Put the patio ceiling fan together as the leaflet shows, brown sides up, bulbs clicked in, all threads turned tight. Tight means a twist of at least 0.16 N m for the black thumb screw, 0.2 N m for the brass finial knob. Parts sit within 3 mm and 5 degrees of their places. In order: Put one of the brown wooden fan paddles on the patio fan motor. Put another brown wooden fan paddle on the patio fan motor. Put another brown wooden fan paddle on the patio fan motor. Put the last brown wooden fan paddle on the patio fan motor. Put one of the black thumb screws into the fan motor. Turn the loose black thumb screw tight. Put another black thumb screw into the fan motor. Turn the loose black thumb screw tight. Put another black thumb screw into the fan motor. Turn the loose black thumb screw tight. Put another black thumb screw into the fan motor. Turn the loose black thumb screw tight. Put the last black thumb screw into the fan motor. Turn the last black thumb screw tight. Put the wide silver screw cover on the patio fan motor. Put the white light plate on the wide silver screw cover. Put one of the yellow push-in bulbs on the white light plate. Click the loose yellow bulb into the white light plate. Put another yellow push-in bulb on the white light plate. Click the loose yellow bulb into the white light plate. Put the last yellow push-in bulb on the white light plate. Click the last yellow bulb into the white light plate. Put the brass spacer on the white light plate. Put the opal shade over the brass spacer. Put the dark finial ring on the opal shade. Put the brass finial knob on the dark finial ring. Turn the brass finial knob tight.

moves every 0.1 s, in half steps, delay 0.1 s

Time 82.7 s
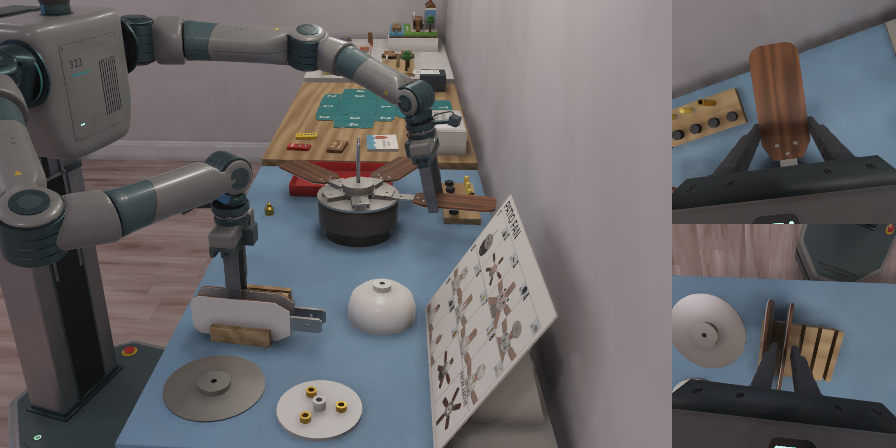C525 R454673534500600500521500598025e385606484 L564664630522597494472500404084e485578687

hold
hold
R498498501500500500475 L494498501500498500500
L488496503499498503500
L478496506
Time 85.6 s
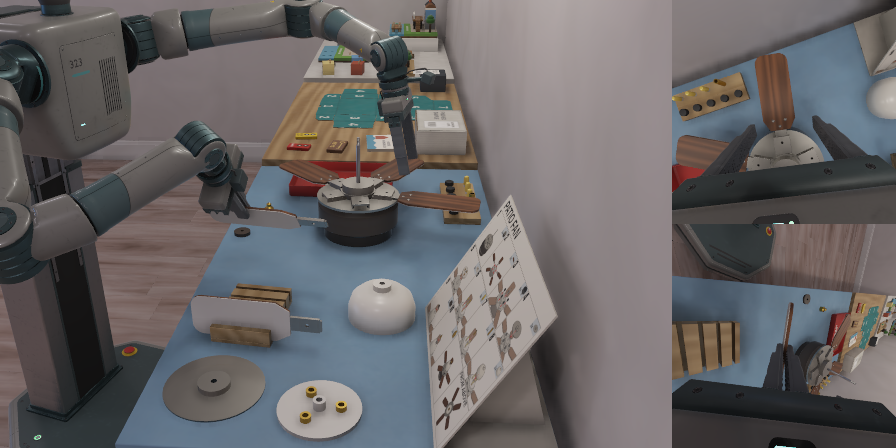C525 R455641574518571568518430569005e376611481 L545637631519598494472500404104e483561703

R506480654595510471500 L352416459503502512500
R506480643590510471500 L344436454504502514500
R504484622578510474500 L336454451504502514500
R504488593563510479500 L332468449505504515500
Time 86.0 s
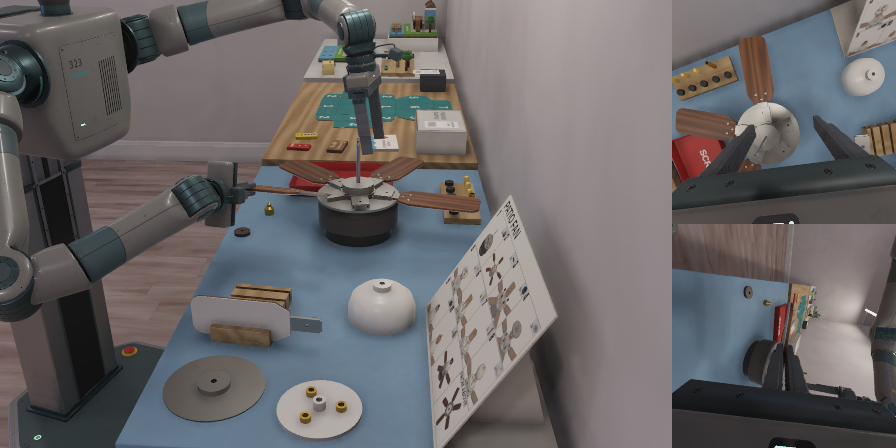C525 R456638599528524593507403523005e366636492 L522623624514599496471500404107e481550706

R502492556541506488500 L328482448505504515500e500474462
R500496529 L327494447505504515503e501476451
R500496509507502497500 L329504446504502514500
R497498504 L333514446504502514500
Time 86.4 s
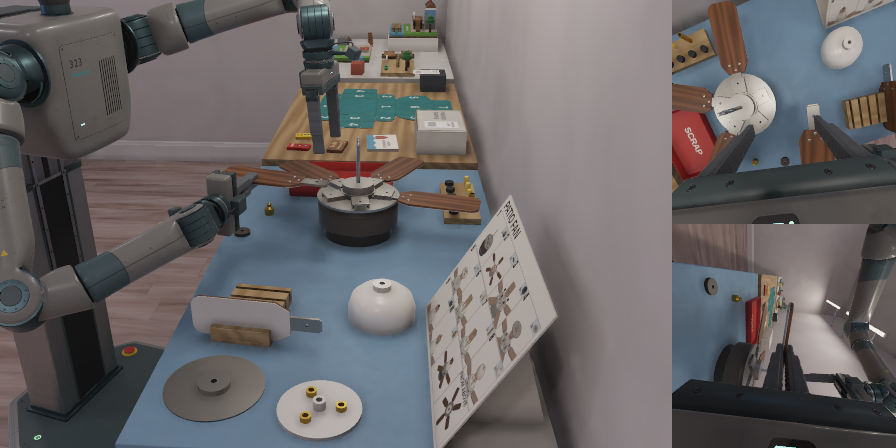C525 R456637608532501595501400501005e360653507 L495620615507600498469500405110e480544701

L360520456503502512500
L392522467502502510500
L433518481
hold
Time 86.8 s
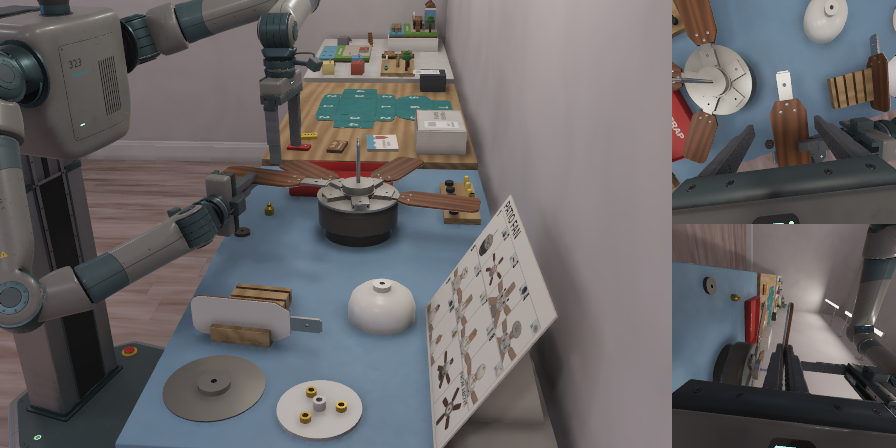C525 R456637608533500594500400500005e359654508 L474623607502600500468500405110e481543692

hold
hold
R498498501
hold
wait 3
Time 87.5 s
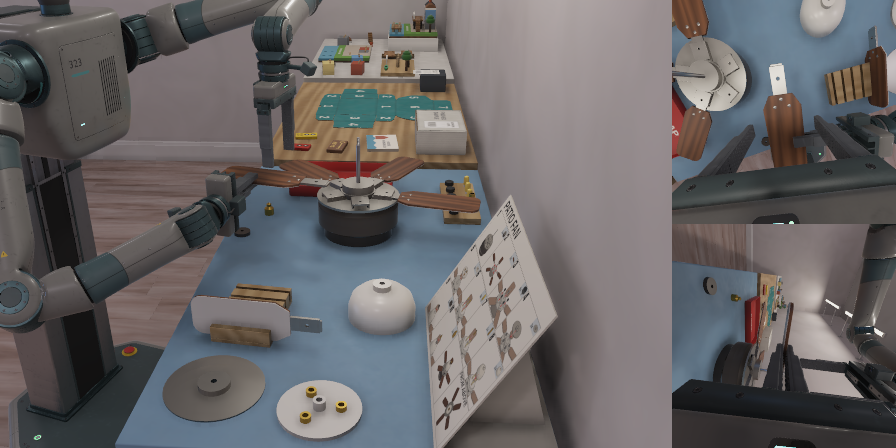C525 R456637608533500595500400500005e359654508 L471624607500600500468500405110e481544690

L500500500
hold
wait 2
L499520503
L501542502501502502500
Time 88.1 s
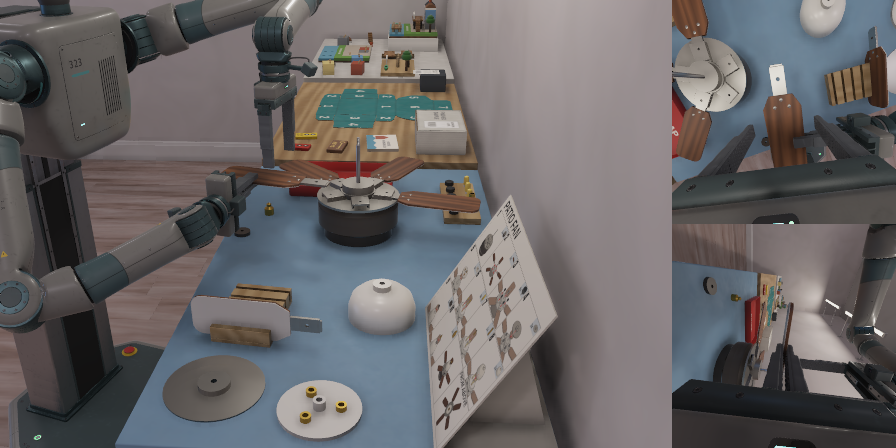C525 R456637608533500595500400500005e359654508 L471625606500600500468500405110e481544690

L501562502
L502568499
L500562500e507532488
L498550501e506524493
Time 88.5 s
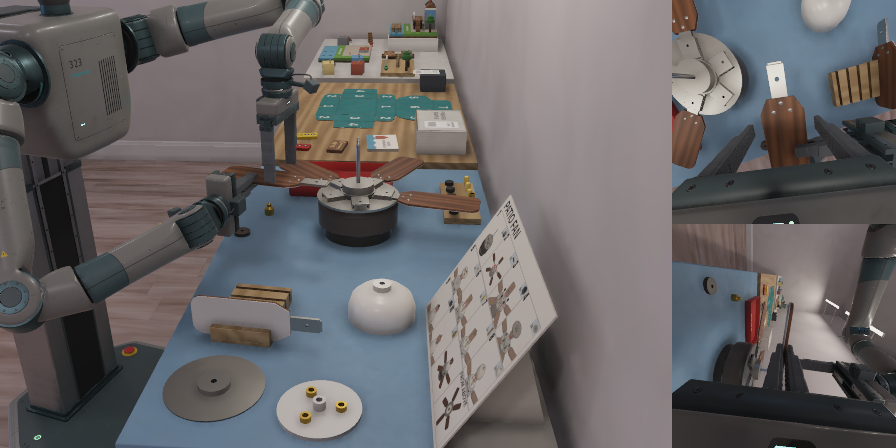C525 R456637608533500594500400500005e359654508 L472634606499600500467500406110e482549689

Le504518494
L496514502
hold
hold
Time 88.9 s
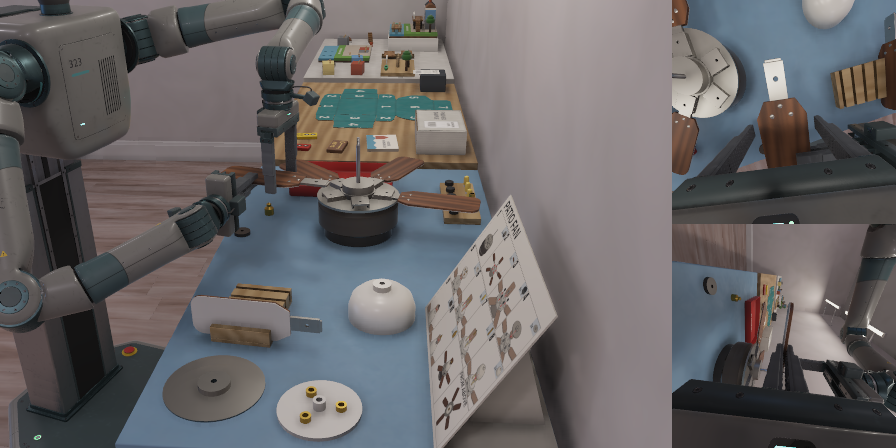C525 R456637608533500595500400500005e359654508 L472639606500600500467500406110e483552688

hold
L498498501500500500460
L498498501500500500460
L499498503500500500460
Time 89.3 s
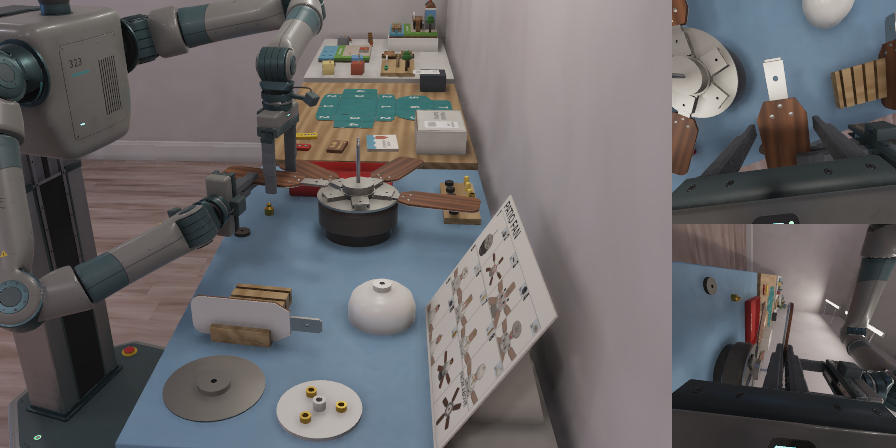C525 R456637608533500595500400500005e359654508 L472640606499600500467500406089e483553688

L498498501500500500490
L498498501500500500490
L498498501500500500490
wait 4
R498498501500500500523
hold
hold
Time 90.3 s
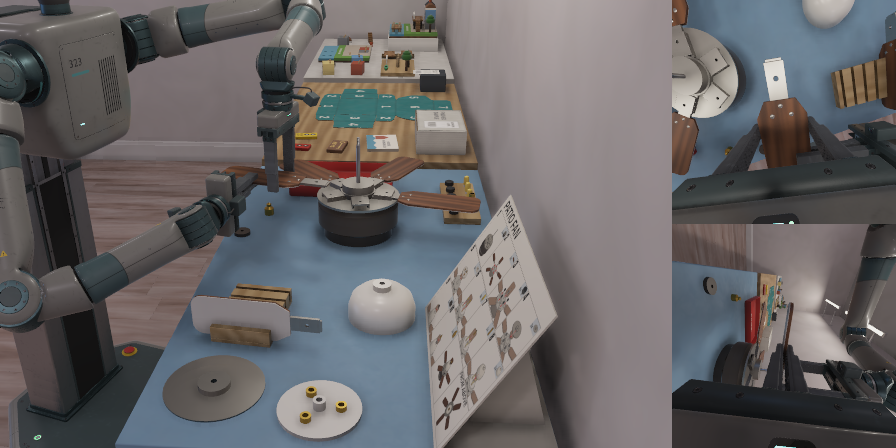C525 R456637608533500594500400500014e359654508 L472640606499600500467500406084e483553688

hold
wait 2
R492498488
R484498461
R475500432498498501500
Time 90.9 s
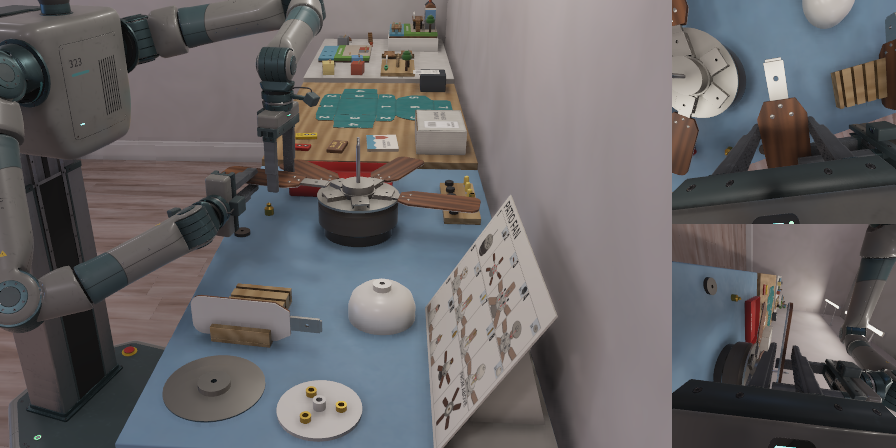C525 R456637607533500594500400500028e359654507 L472640606499600500467500406084e483553688

R468500409496498500500e453472451
R468510389480498505500
R474524369458496513500
R483536360437494521500 L498504510500492500500
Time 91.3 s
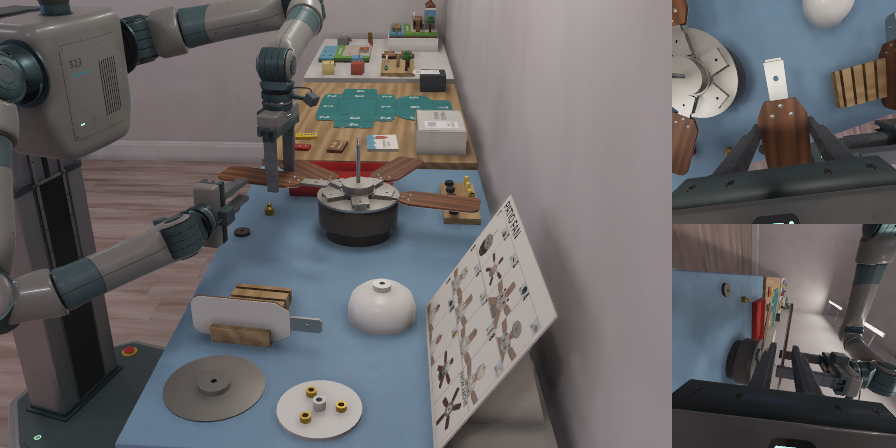C525 R451638592532506595502400506028e352649500 L472640606499600500467500406084e483553688

R490544357420492527500 L493516523500478500500
R496550356410492529497 L489534543501460502500
R500550359405494529500 L485550562501442502500e502524546
R502548358405494527500 L482562575500432504500e500530562
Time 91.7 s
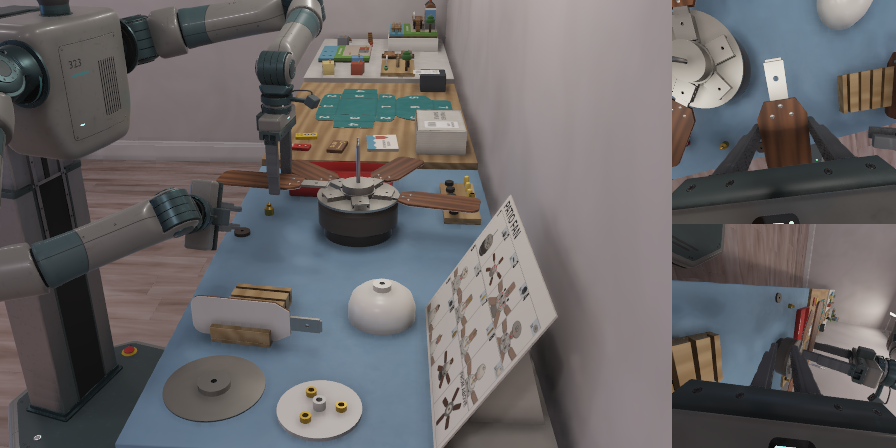C525 R450645568524550583514413548025e354628483 L471643610499600500481500402084e483554691

R504544359404494525500 L479566578500426504500
R504540359402494526500 L481562573500432504500
R505536361402494526500 L484552560500442504500
R505532369407494524500 L489534543499460503500
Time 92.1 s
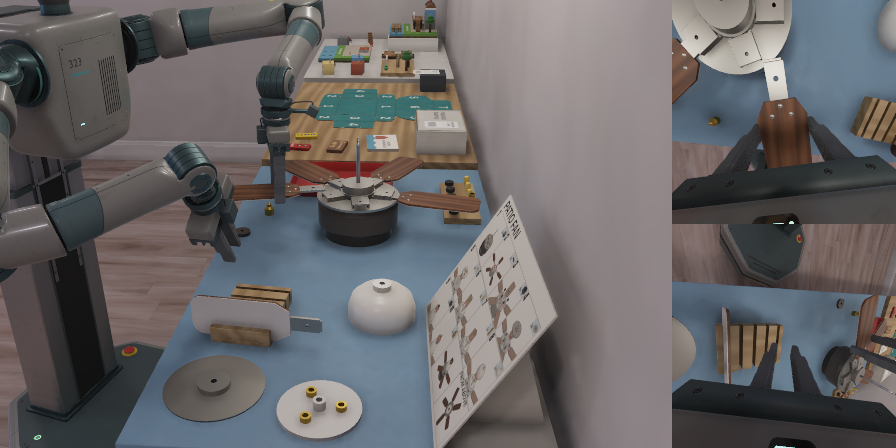C525 R451653545511588546521453586025e366611478 L468654622497600499520500402084e483559701

R504524386416494519500 L491518524
R503516417436494515500 L494506511500490500500
R501508451
L498498501
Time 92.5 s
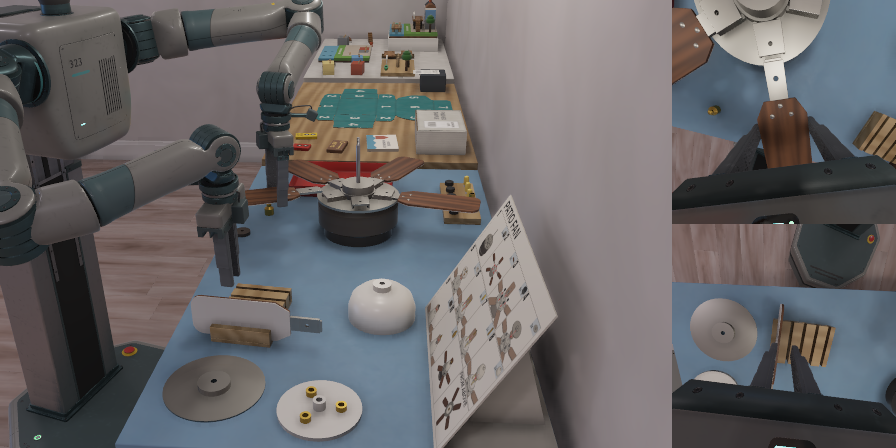C525 R452657527501600504521496598025e379603480 L467658626496600499534500406084e482562706

R498500496494498501500
R499498503
hold
L498498501
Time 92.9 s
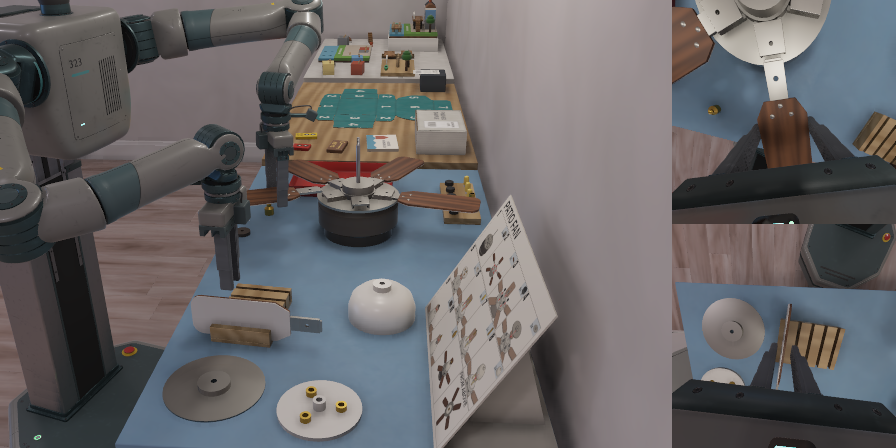C525 R452658526500600500520500598025e381602481 L467657626496600499534500406084e482562706

hold
hold
R498520501 L498516501
R499542503 L500534500
R497562504 L500542500
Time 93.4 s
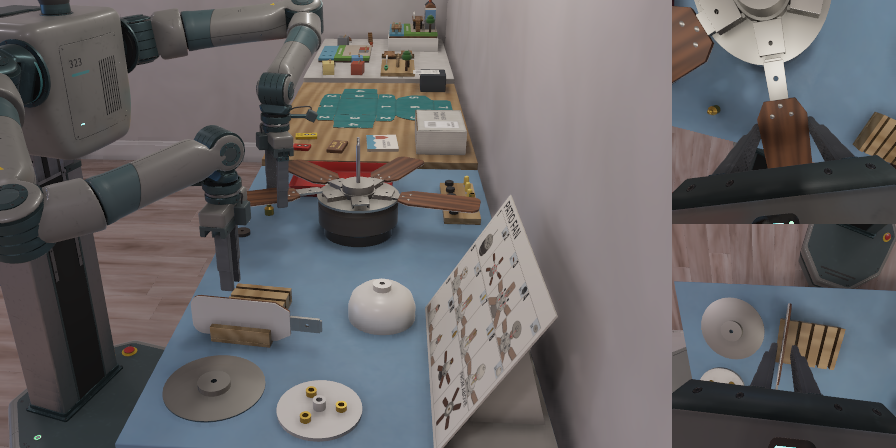C525 R452659526500600500520500598025e381602481 L467659626497600499534500406084e483563706

R499568503 L501538502
R496562502 L507524506
R498548501 L515512508
R498530501 L520504510
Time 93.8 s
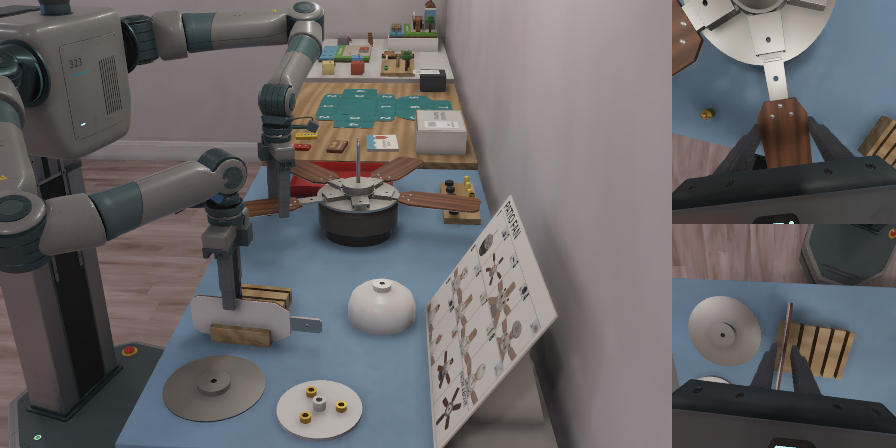C525 R452670526500600500520500598025e380607482 L468664626497600499534500406084e483567705

L522502509e498498510
L517502508
hold
hold
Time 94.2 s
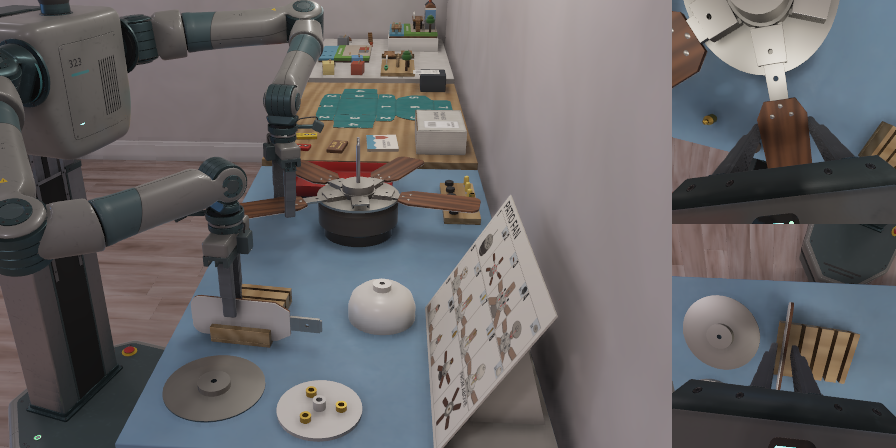C525 R452673526500600500520500598025e379609482 L471665627497600499534500406084e483567706

hold
hold
R498498501500500500475 L504498503500502500500
L506498504501502497500
L517498508500500496500
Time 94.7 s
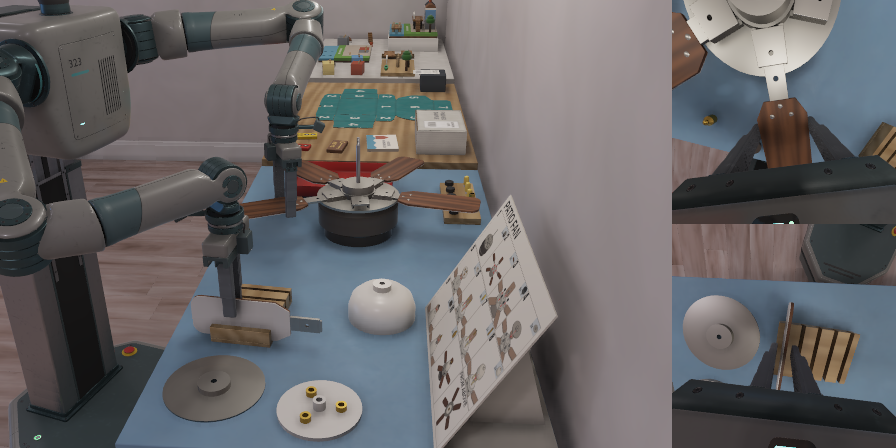C525 R452673526500600500520500598010e379609482 L472665628497600500534500406084e483566706

L527498510500500496500
L533496513
L533496513
L530496512
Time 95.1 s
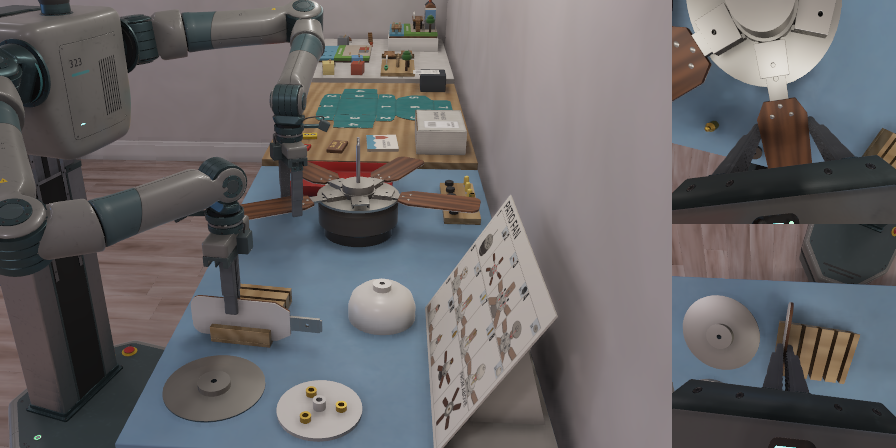C525 R452673526500600500520500598005e379609482 L476665629499600500534500406084e482566708

L525496510501500497500
L516496506
hold
hold
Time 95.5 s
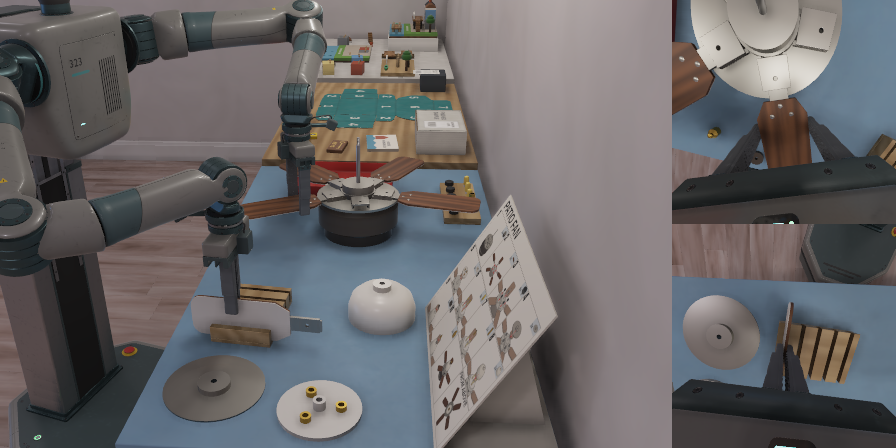C525 R452673526500600500520500598005e379609482 L480665630499600500534500406084e482566710

hold
R498470501
R498442501 L500496500501500497520
R498412501
R499396503502500499500
